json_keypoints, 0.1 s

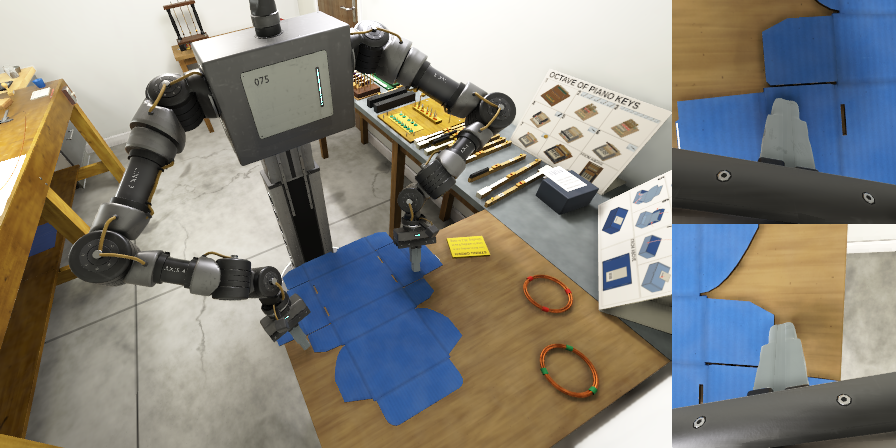R 524 -210 847, 48 17 -86, 22 -97 -7, 0. L 473 171 849, 47 -20 -86, -29 -95 7, 0. Base. Camera 887 -210 1632, -64 24 -73, 44 89 -10
{"right": {"points": [466.4, -230.1, 950.1, 521.4, -199.9, 847.3, 525.8, -219.4, 845.8]}, "left": {"points": [416.6, 195.4, 952.4, 469.7, 161.5, 849.7, 475.5, 180.6, 848.4]}, "base": [0.0, 0.0, 0.000]}

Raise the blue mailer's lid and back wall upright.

{"right": {"points": [482.7, -252.3, 938.6, 540.6, -200.6, 846.5, 549.5, -218.5, 844.3]}, "left": {"points": [383.5, 200.8, 945.3, 435.5, 145.1, 852.0, 446.1, 162.0, 850.0]}, "base": [0.1, 0.0, 0.000]}
